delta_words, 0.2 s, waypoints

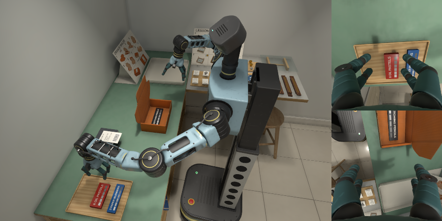R 29 776 1155, -17 98 4, -95 -18 26, 112, tips 19 -66 131, 19 66 131, -19 66 131, -19 -66 131. L -352 922 559, 0 100 0, 97 0 -25, 66, tips 19 41 131, 19 -41 131, -19 -41 131, -19 41 131. Base. Camera 1027, -2 68 73, 100 3 0

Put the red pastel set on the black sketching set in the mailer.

R left 3 up 1 near 4 tipaway 0t500500500i500499500m500500500r500500500 L left 2 down 3 near 3 tipaway 0 open 1t500501500i500500500m500499500r500500500 B503505511
